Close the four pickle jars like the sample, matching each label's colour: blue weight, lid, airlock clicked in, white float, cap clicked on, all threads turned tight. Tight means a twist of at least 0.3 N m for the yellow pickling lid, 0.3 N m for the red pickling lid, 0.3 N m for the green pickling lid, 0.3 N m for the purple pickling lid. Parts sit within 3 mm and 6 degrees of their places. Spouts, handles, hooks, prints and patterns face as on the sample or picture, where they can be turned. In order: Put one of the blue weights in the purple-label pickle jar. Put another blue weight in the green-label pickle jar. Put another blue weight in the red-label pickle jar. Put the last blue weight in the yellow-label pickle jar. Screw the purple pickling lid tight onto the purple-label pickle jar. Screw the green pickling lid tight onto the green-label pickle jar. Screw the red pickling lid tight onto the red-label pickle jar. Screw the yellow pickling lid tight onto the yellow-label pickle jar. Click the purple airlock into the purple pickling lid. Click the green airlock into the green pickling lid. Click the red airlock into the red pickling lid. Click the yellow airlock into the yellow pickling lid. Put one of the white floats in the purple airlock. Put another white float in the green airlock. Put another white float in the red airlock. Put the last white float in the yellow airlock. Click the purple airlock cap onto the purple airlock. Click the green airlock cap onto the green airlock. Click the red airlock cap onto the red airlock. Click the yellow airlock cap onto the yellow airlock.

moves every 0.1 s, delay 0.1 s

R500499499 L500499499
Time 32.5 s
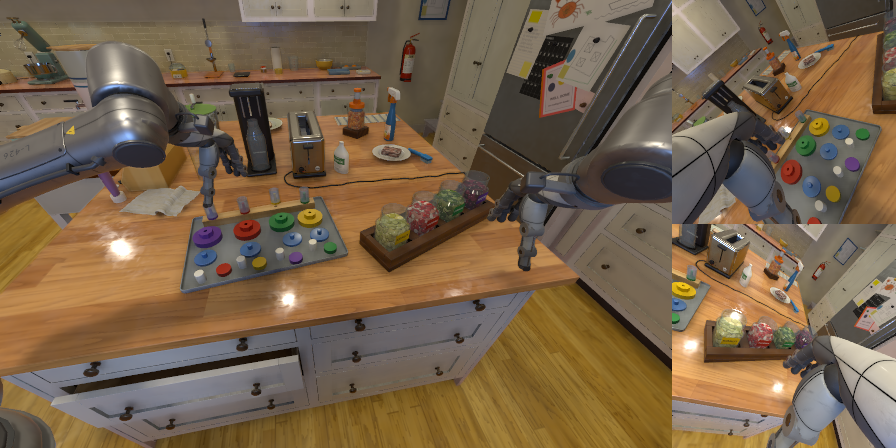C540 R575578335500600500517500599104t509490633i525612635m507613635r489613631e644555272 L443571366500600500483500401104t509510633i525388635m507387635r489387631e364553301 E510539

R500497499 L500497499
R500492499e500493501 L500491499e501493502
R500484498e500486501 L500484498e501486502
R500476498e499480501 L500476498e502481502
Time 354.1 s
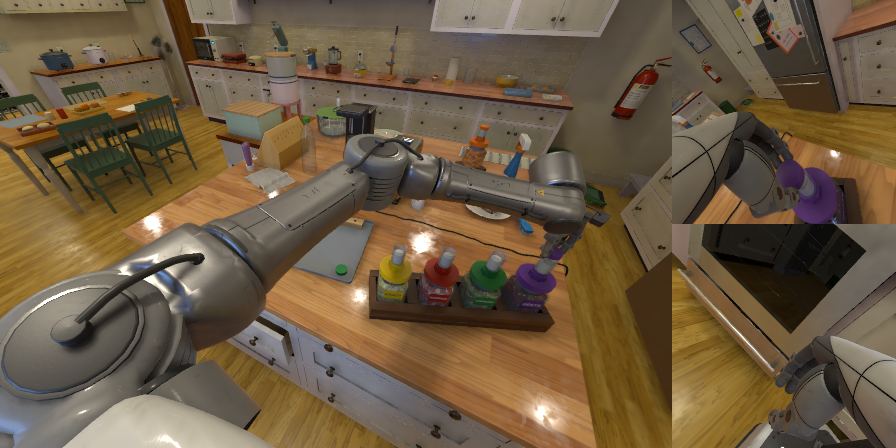C540 R555784167500600500478500402030t515528634i525574635m506574635r489574631e567650188 L628613359505599490411500455032t514474634i526426635m507426635r489453560e513555346 E535540

L500502496503500501500t502478494e505498496
L500501497505500502500t502478494e507495495
Re502500499 L500501497506500503500t502478494
L499502498505500503500t502478494
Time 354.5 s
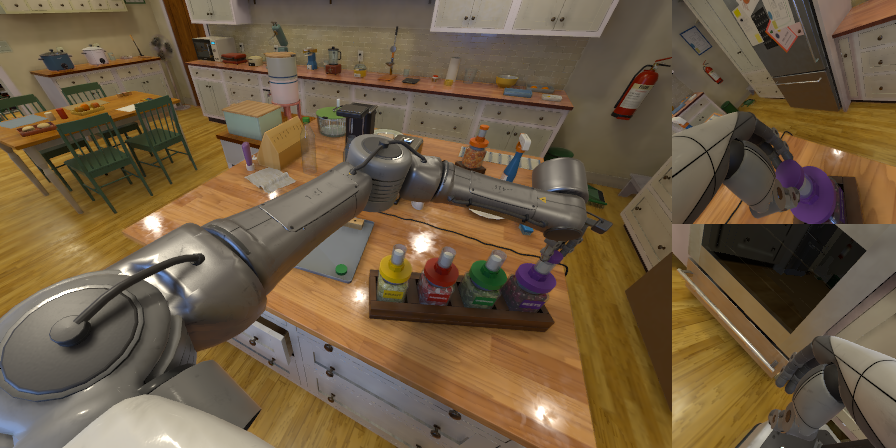C540 R555784167500600500478500403030t515528634i525574635m506574635r489574631e568650188 L628615358503600494411500455032t514474634i526426635m507427635r489453560e515555346 E535540

L499503499504500502500t502478494
L498503499503500501500t502478494
Lt502478494
Lt502478494
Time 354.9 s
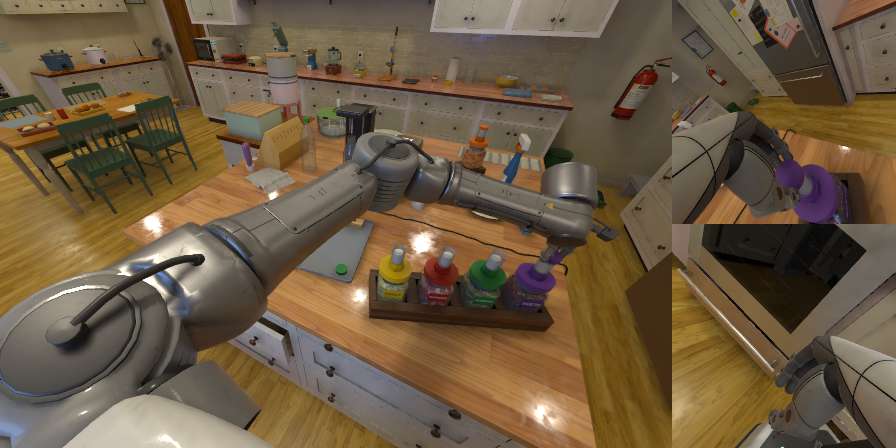C540 R555784168500600501478500403030t515528634i525574635m506574635r489574631e567650188 L628615358500600500411500454032t514474634i526426635m507427635r489453560e516554345 E535540

Lt502478494
Lt502478494
Lt502478494
L498498499t502478494
L498498498t502478494
Lt502478494
Lt502478494
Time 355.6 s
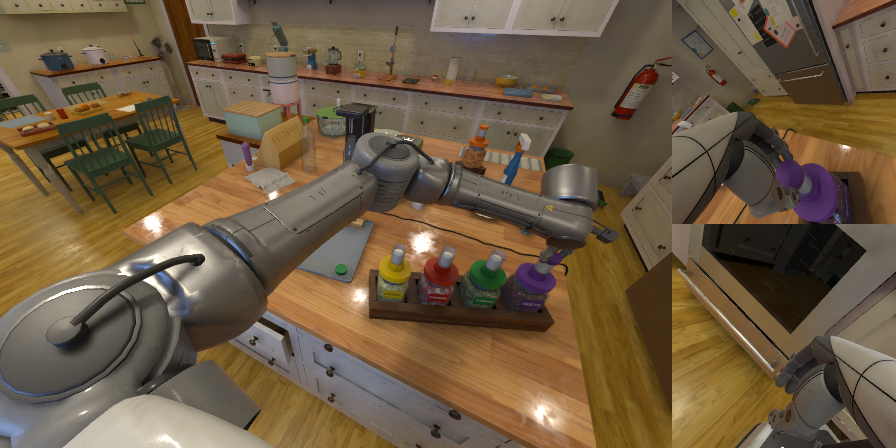C540 R555784167500600500478500403030t515528634i525574635m506574635r489574631e567650188 L628616357500600500411500454032t515474634i526426635m507426635r489453560e516554344 E535540

L498498499t502478494
Lt502478494
L498498499500501500500t501489498i499505499m500506498
L498498499500502500500t500499500i500501500m500501500
L498497499t500501500i500499500m500499500
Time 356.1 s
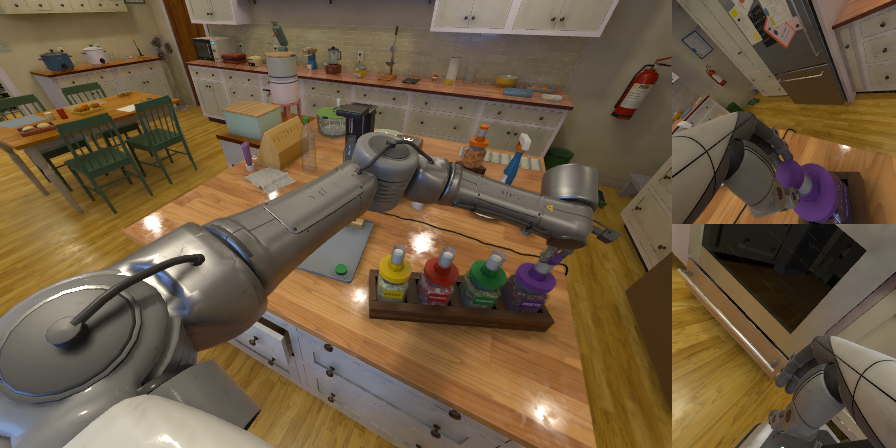C540 R555784167500600500478500403030t515528634i525574635m506574635r489574631e567650188 L628616357500600500411500455032t514474634i526425635m507426636r489453560e516554344 E535540

hold
Lt500501500i500499500m500499500
Li500499500
Lt499504500i500496500m500496500
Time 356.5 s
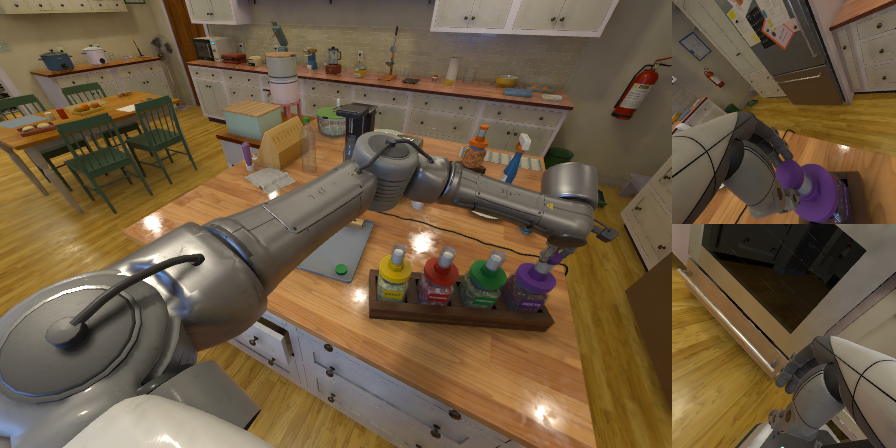C540 R555784167500600500478500403030t515528634i525574635m506574635r489574631e567650188 L628615357500600500410500456036t514476634i526424635m507424636r489453560e516554345 E535540

hold
L498495500t500502500m500496500r500501501
L498486500r500502505
L498484500r500503507
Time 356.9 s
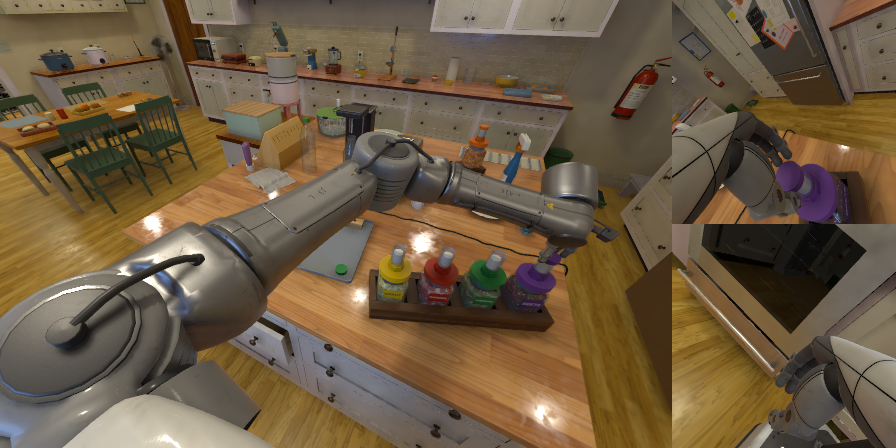C540 R555784167500600500478500403030t515528634i525574635m506574635r489574631e567650188 L628615357500600500410500456043t514480634i526420635m507420636r489453560e516554345 E535540

L498489499i499500500m500500499r500503507
Lr500501506
L498499500
hold
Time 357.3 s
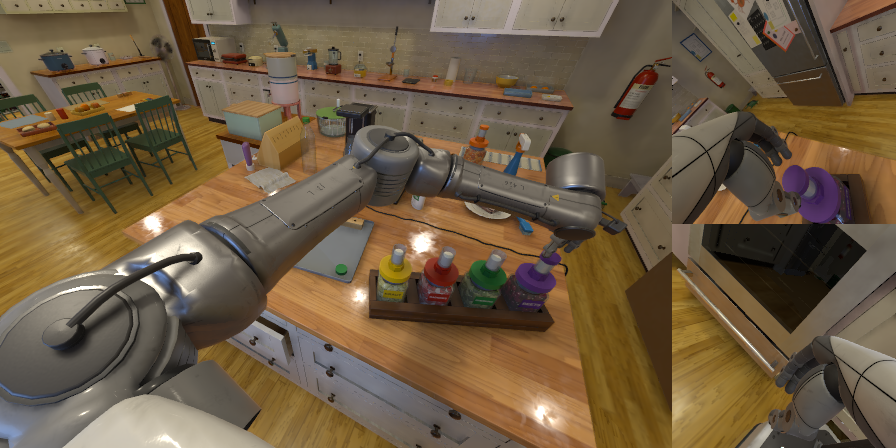C540 R555784168500600501478500403030t515528634i525574635m506574635r489574631e567650188 L628611357500600500410500456044t514479634i526420635m507420635r489457569e516551345 E535540

Lr500500501
hold
L498499500
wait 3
Lt501496500i500503500m500503500
Lt501492500i500507500m500507500
Lt502489500i500510500m500510500
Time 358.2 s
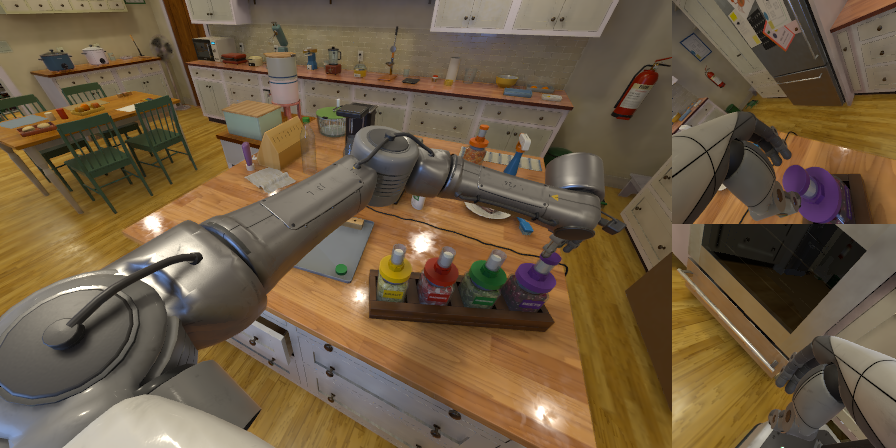C540 R555784167500600500478500403030t515528634i525574635m506574635r489574631e567650188 L628611358500600500410500456042t514479634i525420635m507420635r489456571e516551345 E535540

Lt502489500i500511500m500511500
L498499500t501493500m500507500
Lt500495498i500503499m500502499
Lt500501500i500501500m500501500
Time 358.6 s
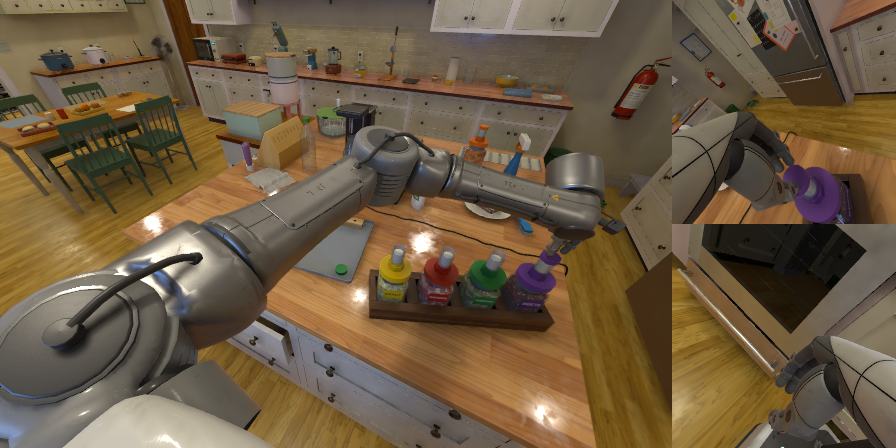C540 R555784167500600500478500403030t515528634i525574635m506574635r489574631e567650188 L628611358500600500410500456018t516466634i525432636m507432635r489456571e516551345 E535540

Lt500498500i500503500m500503500
Lt500496499i500503499m500502499
Lt500501500i500501500m500500501
Lt500499500i500501500m500501500
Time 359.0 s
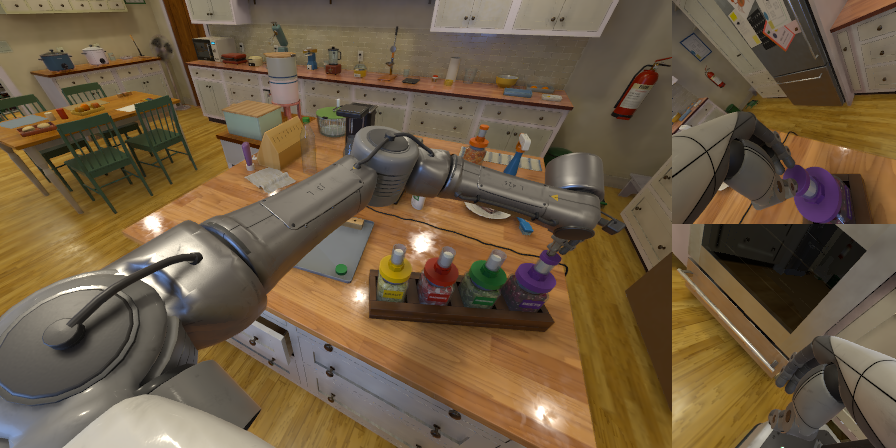C540 R555784167500600500478500403030t515528634i525574635m506574635r489574631e567650188 L628611358500600500410500456013t516464633i525435635m507434635r489456571e516552345 E535540

Lt500495499i500502500m500503500r500500499
Lt500501500i500500501m500501500r500500501
Lt500501500i500499500
L499501499t500494499i499503499m500503499r500500499
L499505500t500501501i500501500m500501500r499500500
L499509500t500499500i500501500m500501500r500500499
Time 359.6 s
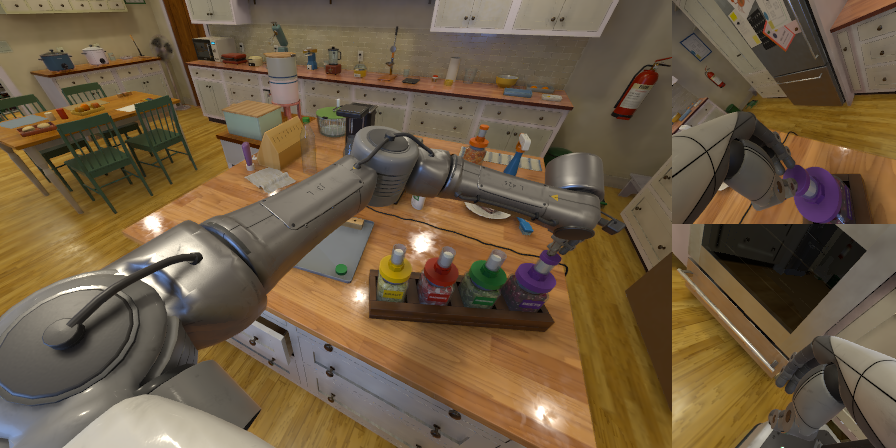C540 R555784167500600500478500403030t515528634i525574635m506574635r489574631e567650188 L628611358500600500410500456010t517462633i525436635m507436635r489456571e516552345 E535540

L499510500t499504501i501498501m500498501r500500501
L499510499
L498513499
L498515499i501498501
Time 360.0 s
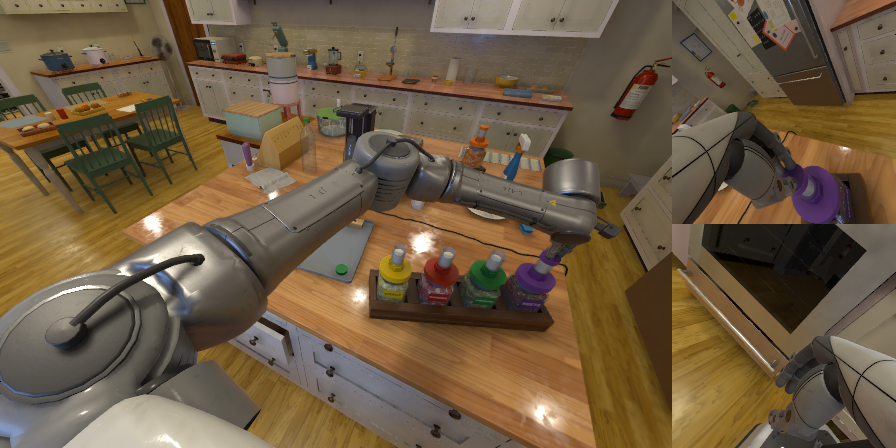C540 R555784168500600501478501402030t515528634i525574635m506574635r489574631e568650188 L629614358500600501410501456009t517462634i525438635m507437635r489456571e517554345 E535540

L499515500499501501500i501497500
Lt499503502i501497501
hold
Lt499502501i500498501
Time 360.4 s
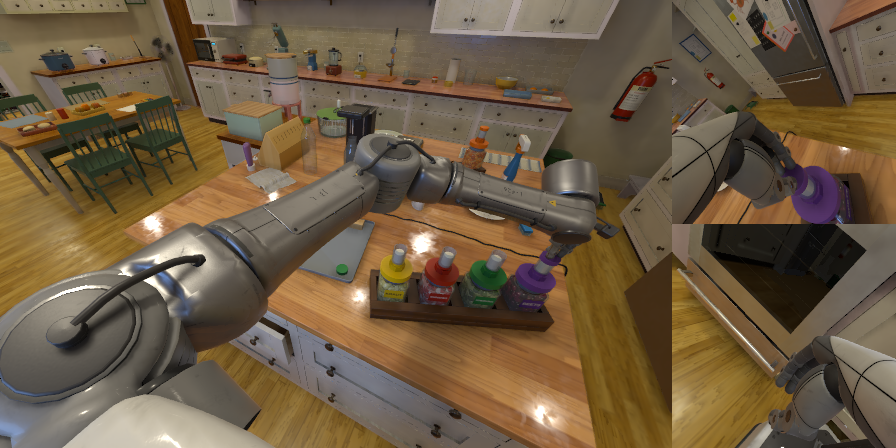C540 R556784168500600501478501403030t515528634i525574635m506574635r489574631e568651189 L630614359501600500410501457009t517461633i526437635m507436635r489456571e518554345 E535540

L499511500t499505501i500496501m500498501
L499503500500502500500t498511501i500490501m500491501
L498493500t497518501i501483501m500484501
L496481500t497519500i501483500m500482500
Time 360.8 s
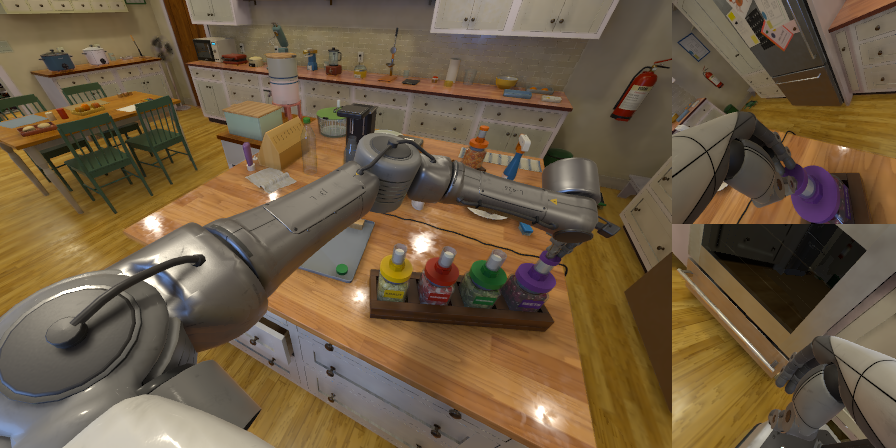C540 R555784168500600501478500403030t515528634i525574635m506574635r489574631e568650189 L629613359500600500409500457010t517462634i525436635m507435635r489456571e518554345 E535540

L484473502t498513499i500488499e486481511
L464474506500498500500i500495499e470480521
L446484513500497500500t500502500m500499500e452487530
L435493518500496500500e442493531
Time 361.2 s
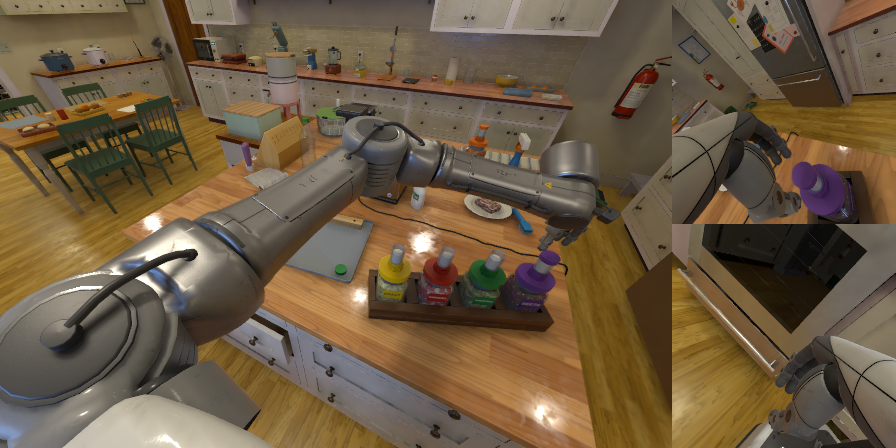C540 R554784168500600501478500403030t515528634i525574635m506574635r489574631e567650188 L622606359500600500410500457047t513481634i526417635m507417635r489456571e509548349 E535540

L431499520499496500500e439494528
L430501519499497501500
L431501518499497501500
L430501518499496501500
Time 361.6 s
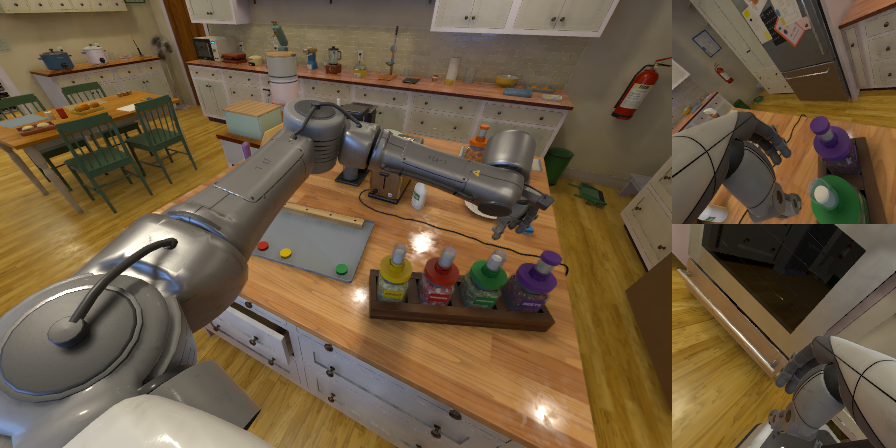C540 R555784167500600500478500402030t515528634i525574635m506574635r489574631e568650187 L597604366501600501412501453048t513481634i526417635m507417635r489456571e485545360 E535540

L430501518499496501500e435496509
L430500519499496501500e436493504
L429500519499497501500e436492499
L430501519499497501500e436494495
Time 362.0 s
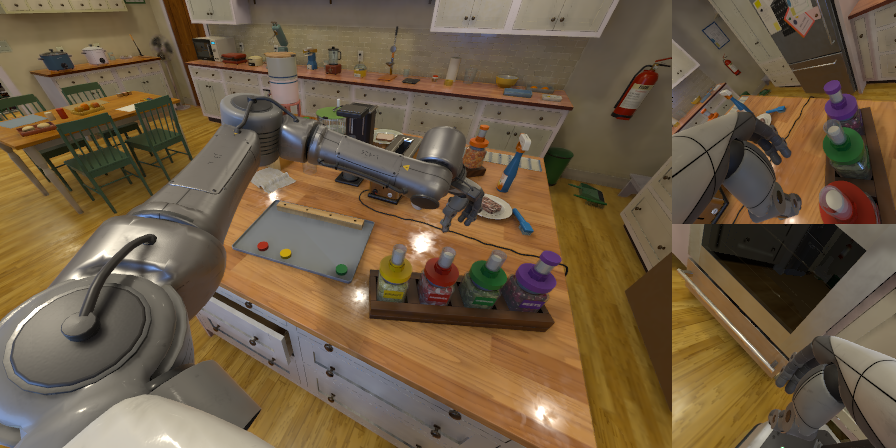C540 R555784167500600500478500402030t515528634i525574635m506574635r489574631e567650188 L569604374501600500415501448048t513481634i526417635m507417635r489456571e458544365 E535540

L431501518500496501500e438491490
L431501518500496501500
L432504517500496501500
L433510517499496501500
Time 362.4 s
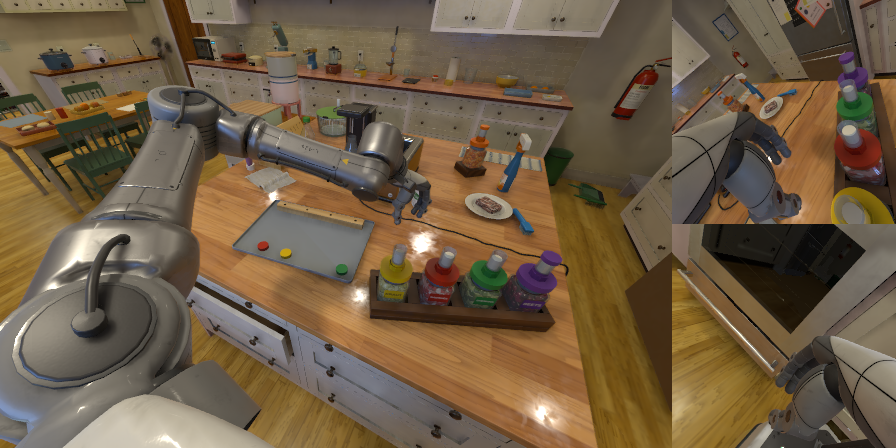C540 R555784167500600500478500403030t515528634i525574635m506574635r489574631e569650187 L541604381501600500417501444048t513481634i526417635m507417635r489456571e432540361 E535540

L439524516499496501500
L450540513500496500500
L460553511500497501500
L466559509500497501500e484524494
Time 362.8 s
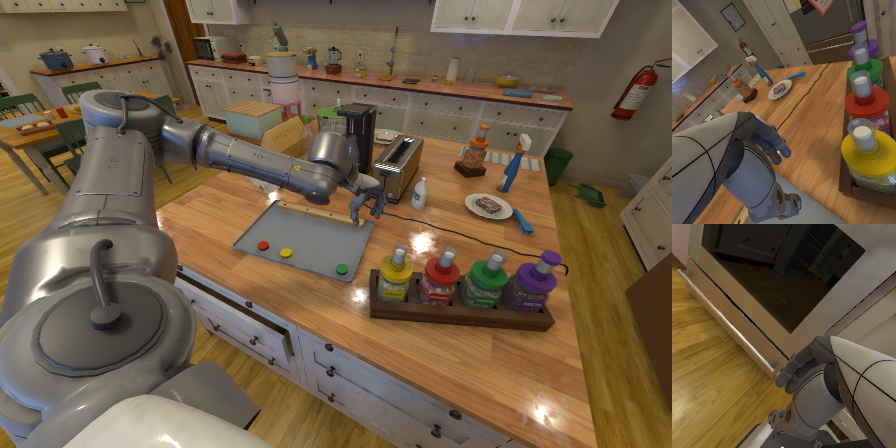C540 R555784168500600500478500403030t515528634i525574635m506574635r489574631e569650188 L517614388501600500421501439048t513481634i526417635m507417635r489456571e413542353 E535540

L471558507500496500500e489526496
L478552504500496500500e494526498
L486544501
L494533499
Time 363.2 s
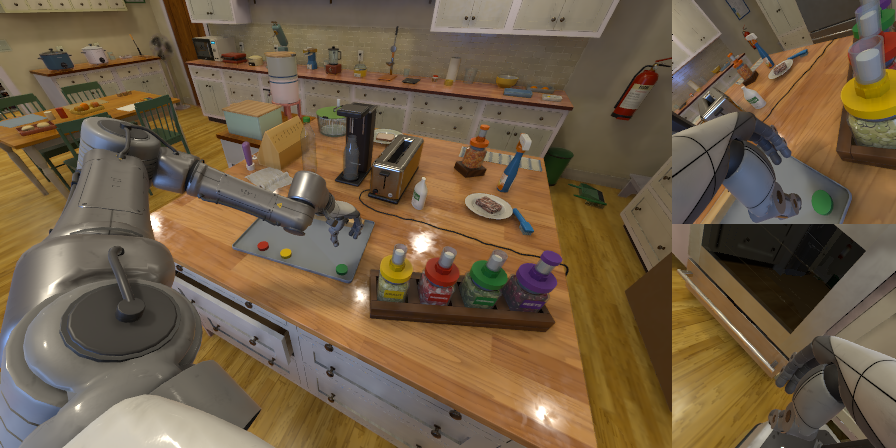C540 R555784167500600500478500403030t515528634i525574635m506574635r489574631e569650187 L505637391500600499424500435048t513481634i526417635m507417635r489456572e407552351 E535540

L499520499
hold
hold
hold
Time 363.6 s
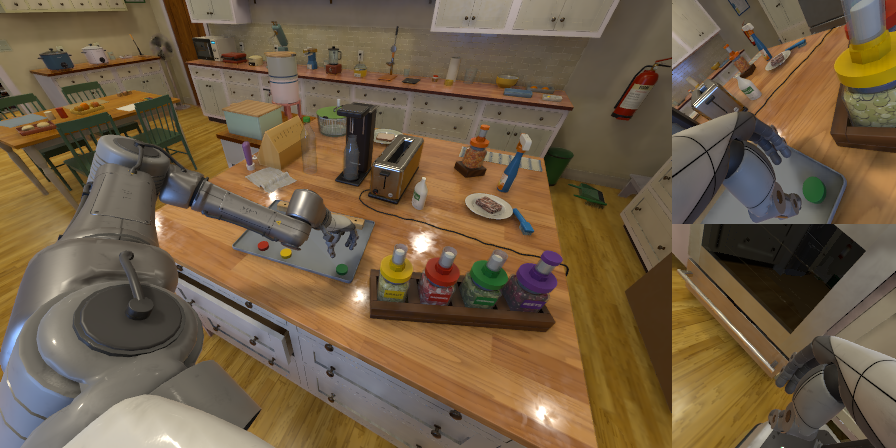C540 R555784167500600500478500402030t515528634i525574635m506574635r489574631e569650187 L503647392500600499424500435048t513481634i526417635m507417635r489456572e408558351 E535540

hold
hold
L501499498
L502499498
L503499498
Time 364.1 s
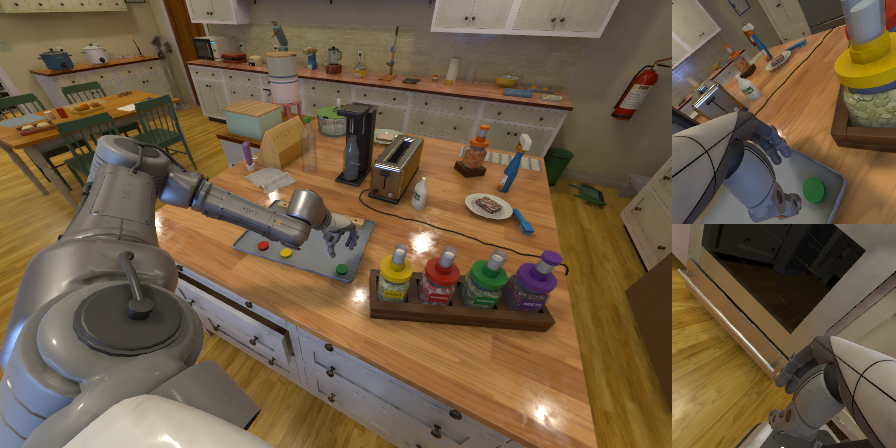C540 R555784167500600500478500403030t515528634i525574635m506574635r489574631e569650187 L503647392500600500424500435048t513481634i526417635m507417635r489456572e408558351 E535540

hold
hold
hold
L499518498
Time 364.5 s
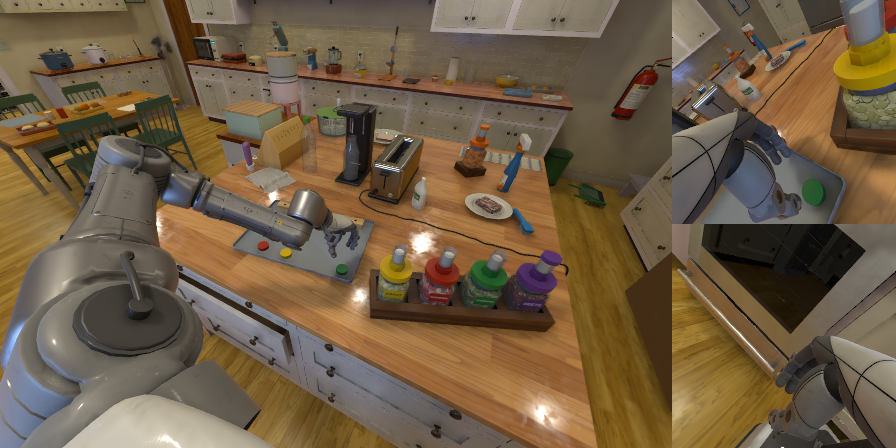C540 R555784167500600500478500403030t515528634i525574635m506574635r489574631e569650187 L504647392500600500424500435048t513481634i526417635m507417635r489456572e408558351 E535540

L499538497501499500500
L499546497
L499538498
L499528498
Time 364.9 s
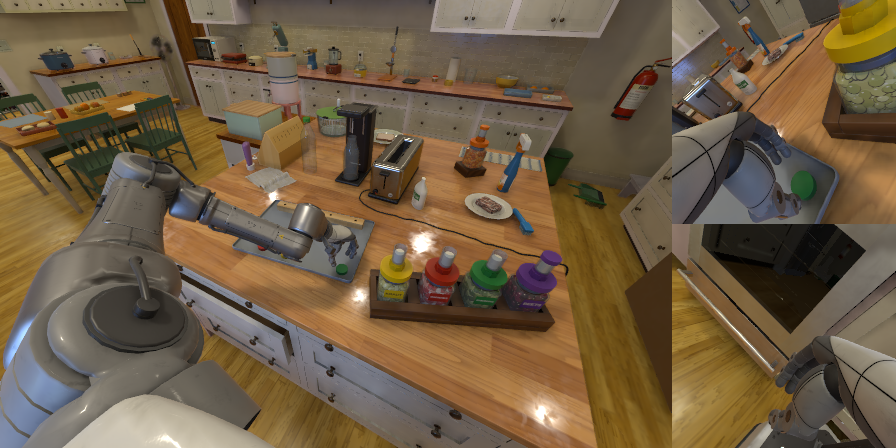C540 R555784168500600500478500403030t515528634i525574635m506574635r489574631e569650187 L504659391500600500425500434048t513481634i526417635m507417635r489456572e410568351 E535540

L500518498
L501509498
hold
hold
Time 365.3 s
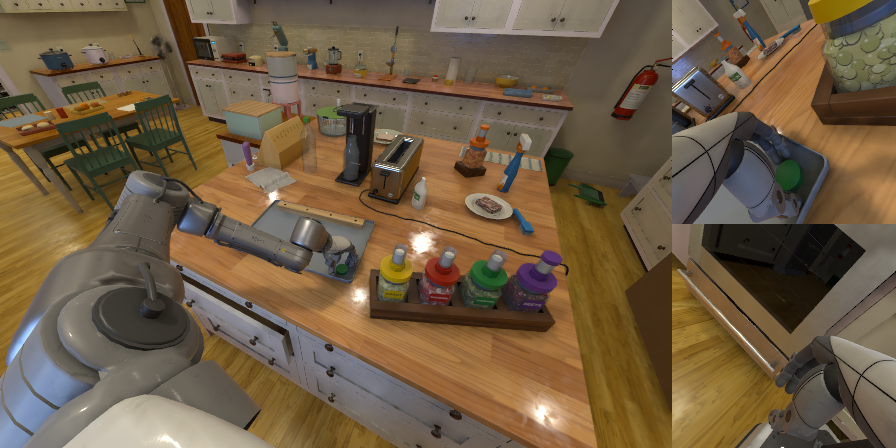C540 R555784167500600500478500403030t515528634i525574635m506574635r489574631e569650187 L504668391500600500425500434048t513481634i526417635m507417635r489456572e411575350 E535540

hold
Lt501496500i500503500m500503500
Lt501495500i500504500m500505500
Lt501495500
Lt501496500i500504500m500505500
Lt501496500i500504500m500505500
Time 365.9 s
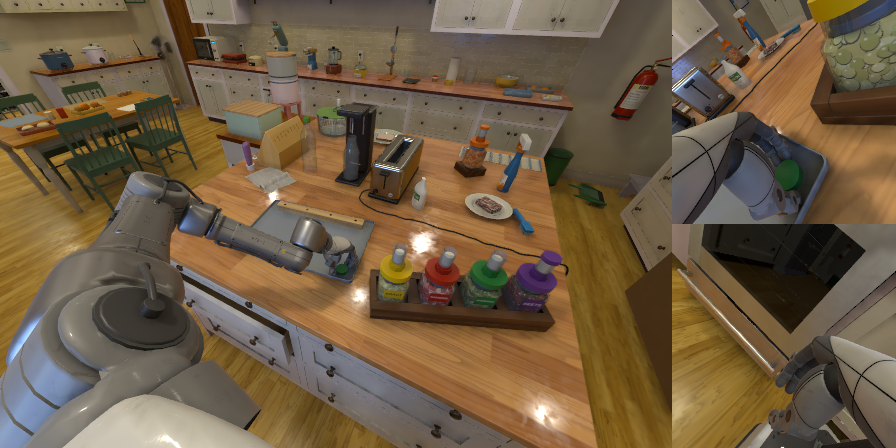C540 R555784168500600500478500403030t515528634i525574635m506574635r489574631e569650187 L504668391500600500425500434040t514477634i526421635m507422635r489456572e411575350 E535540

Lt501496500m500505500
L500499499t500501500i500503501m500499500
Li500504501m500499500
Lt500499500i499499500m500501500
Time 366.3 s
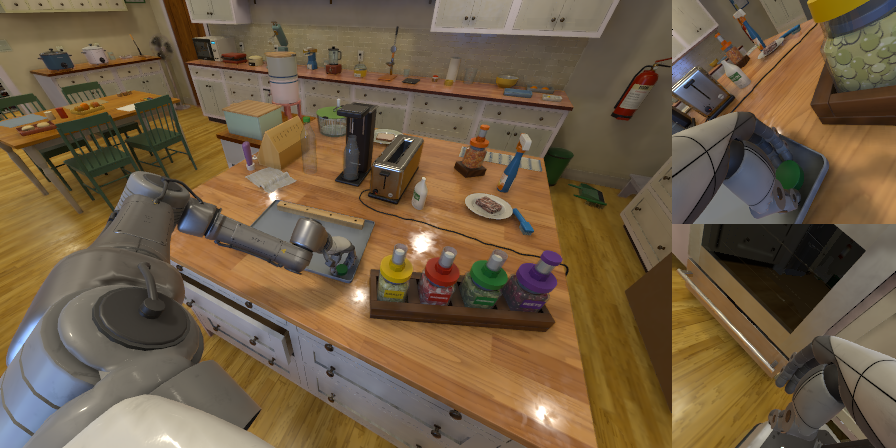C540 R555784168500600500478500403030t515528634i525574635m506574635r489574631e569650187 L504668391500600500425500434036t514476634i526424635m507424636r489456572e411575350 E535540

Lt501489498i499502499m500506499r500500499
Lt502481496i499505498m500509497r500500497
Lt502477494i499510497m500511496
L500494499t502479495r500500497e501493502
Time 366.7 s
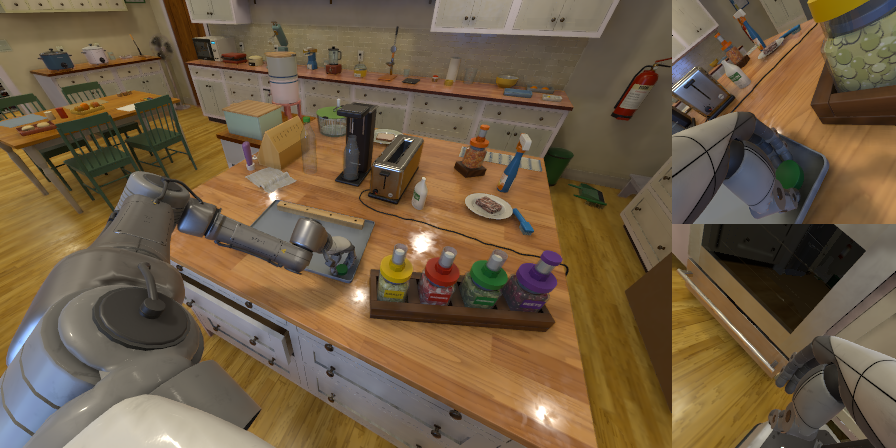C540 R555784168500600500478500403030t515528634i525574635m506574635r489574631e569650187 L504668391500600500425500434034t514474634i526425635m507425636r489456570e411575350 E535540

L500484499t502479494m499512496r500500497
L500470499t502479494i499510498r500500497
L500457498t502479494r500500497
L501446498t501479495r500499497
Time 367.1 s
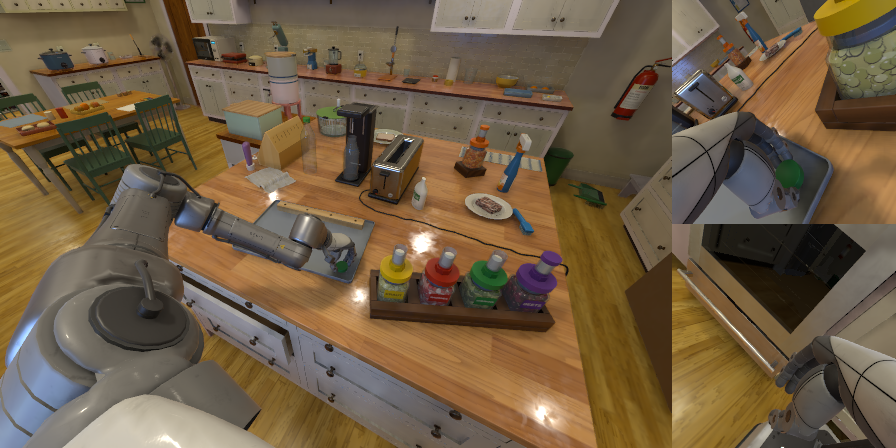C540 R555784167500600500478500402030t515528634i525574635m506574635r489574631e568650188 L503663391500600500425500434032t515474634i526425635m506426635r489456566e410570351 E535540

L503438498t501481496i498509498m500510497r500499497
L509436496500501500500t501479495i498510498m500511497r500499497e498456501
L517436493t501479494r500499497
L525439490t501479494
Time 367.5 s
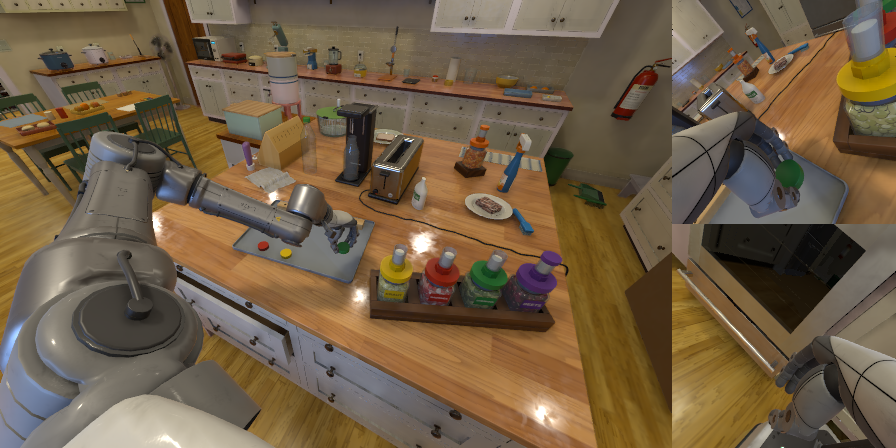C540 R555784167500600500478500402030t515528634i525574635m506574635r489574631e568650188 L505639391500600501424501435032t515474634i526425635m506426635r489455563e407554351 E535540

L531441488499501501500t501479494r500499499
L536444487t501479494i499511497r500499499
L540448485500501500500t501479494m500511496
L547460482t500486497i499507498m501508497e536489515
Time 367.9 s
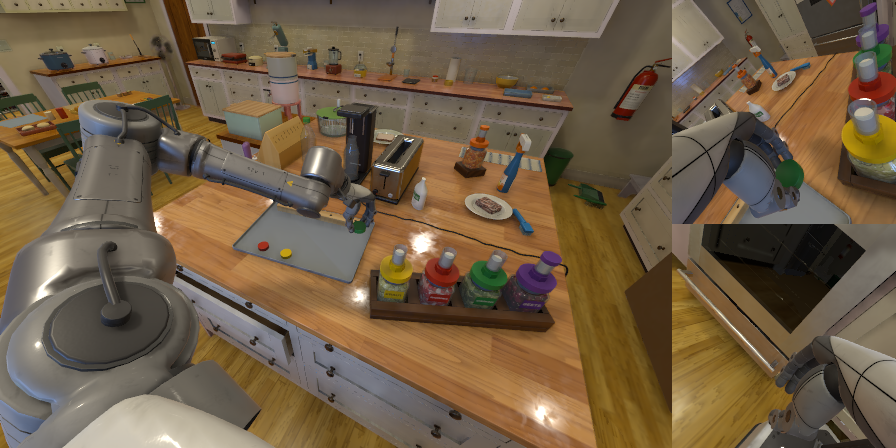C540 R555784168500600500478500403030t515528634i525574635m506574635r489574631e568650188 L517616387500600500424500435032t515473634i526425635m506426636r489454560e413543353 E535540

L554474481500501500500t500486496e546495518
L560486479t500484496i499507498e555501519
Re501500500 L563492478t500485497i499507499
L564494477501501500500t500485497
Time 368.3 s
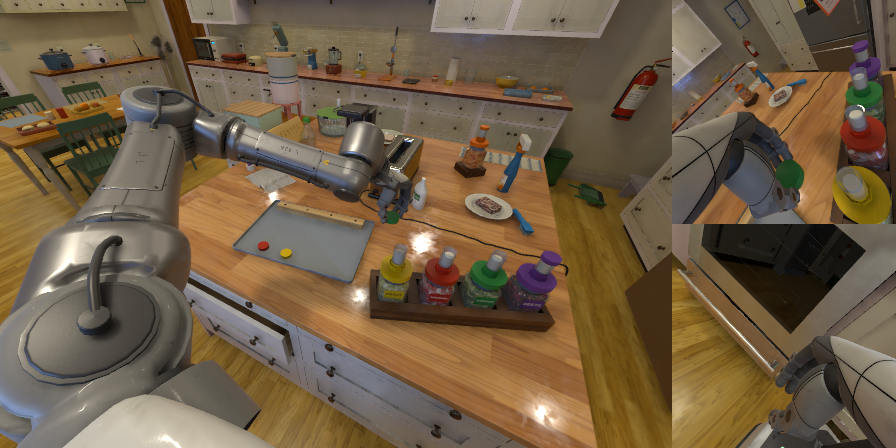C540 R555784167500600500478500403030t515528634i525574635m506574635r489574631e569650188 L538604380500600500423500436033t514474634i526425635m507426635r489454560e430540360 E535540

L562494477t500484496
L561495477t500481495i499508498m499509497
L562495477t500479495i498509498m499510497e564504501
L562495478500501499500t501478494i498510497m499510496e564502496
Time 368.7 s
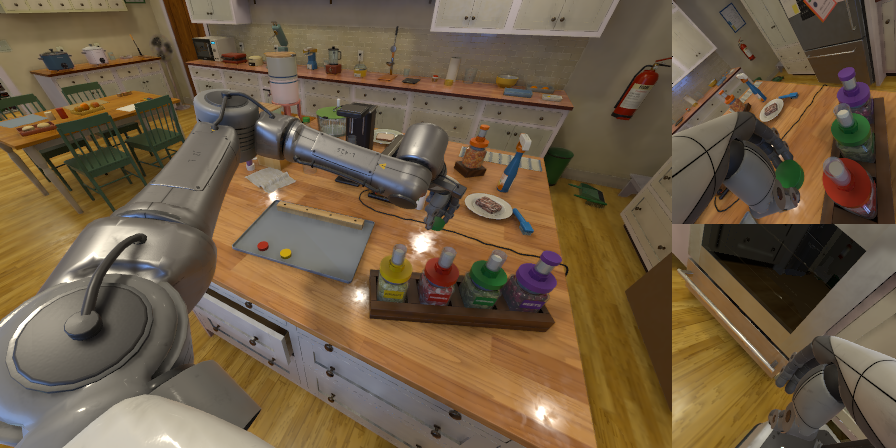C540 R555784167500600500478500403030t515528634i525574635m506574635r489574631e568650188 L563602371500600500422500437033t514474634i526425635m507426635r489454560e455543364 E535540

L561494478t500479494e562501492
L557497479t500479494e558503489
L549500482t500479495
L535506487t500479494
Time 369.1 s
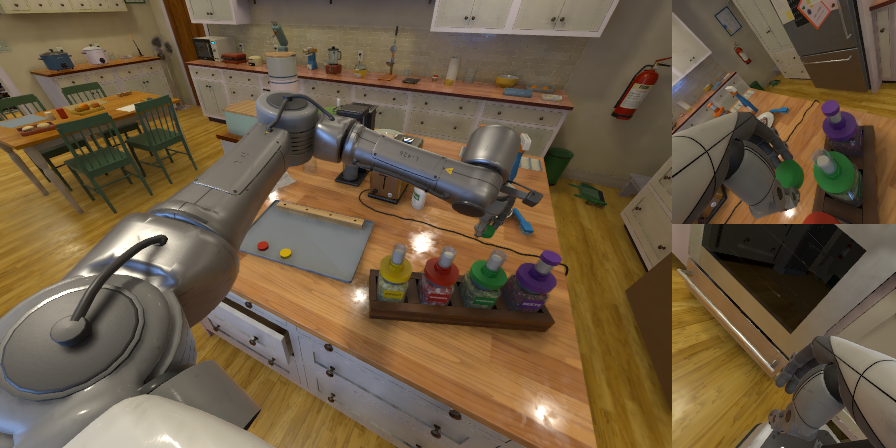C540 R555784167500600500478500402030t515528634i525574635m506574635r489574631e568650188 L588600363499600500422499438032t515474634i526425635m506426635r489454560e480543362 E535540

L519512493t500479494
L506513498t500479494
Lt500479494
Lt500479494
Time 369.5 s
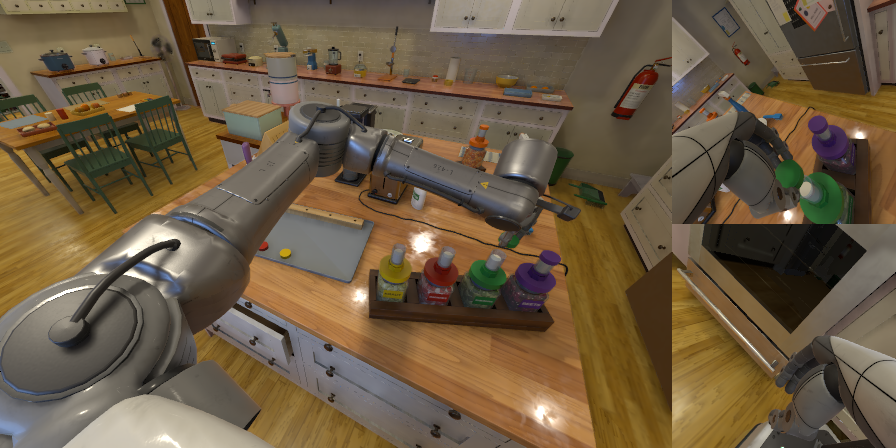C540 R555784168500600500478500403030t515528634i525574635m506574635r489574631e567650188 L599604360500600500422500438032t515474634i526425635m506426635r489454560e490546359 E535540

L498499500t500479494
Lt500479494
Lt499479494
Lt499479494
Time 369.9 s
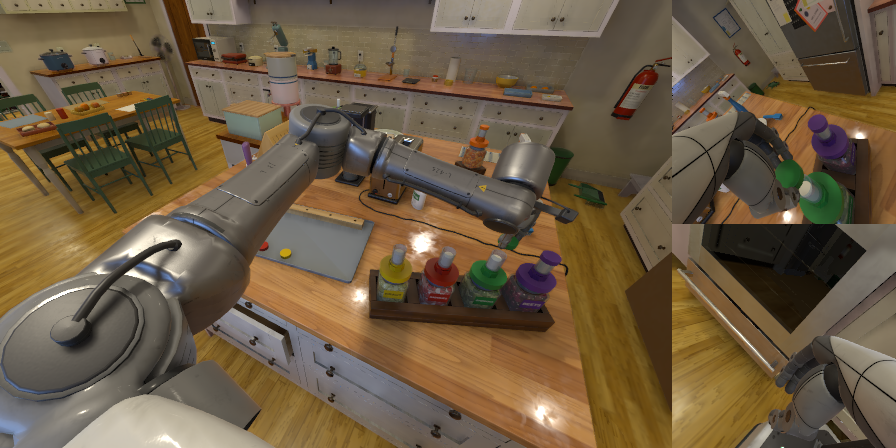C540 R555784167500600500478500403030t515528634i525574635m506574635r489574631e568650188 L599605360500600500422500438032t515474634i526425635m506426635r489454560e490547359 E535540

L497499501t499479494
Lt499479494
Lt499479494
Lt499479494
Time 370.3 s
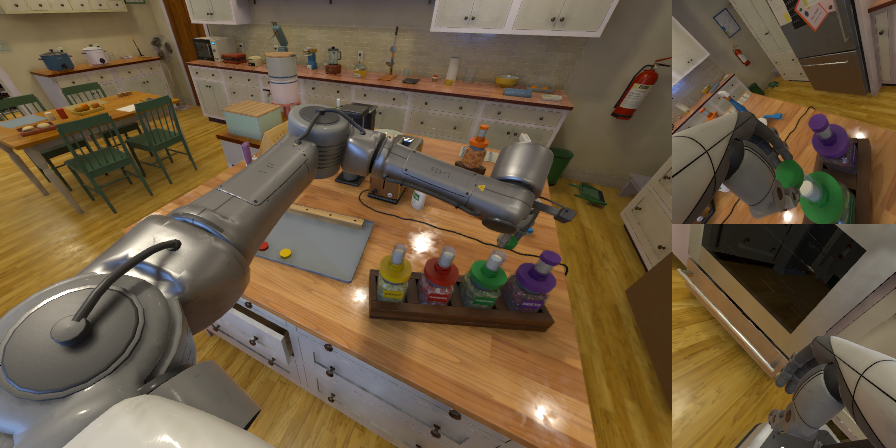C540 R555784167500600500478500403030t515528634i525574635m506574635r489574631e568650188 L599605360500600500422500438032t515474634i526426635m506426635r489454560e490547359 E535540

Lt499479494
L498500500499501500500t499479494
L497507502494501496500t499479494
L495515504489500493500t499479494i499510498
L495519504489499493500t498479494
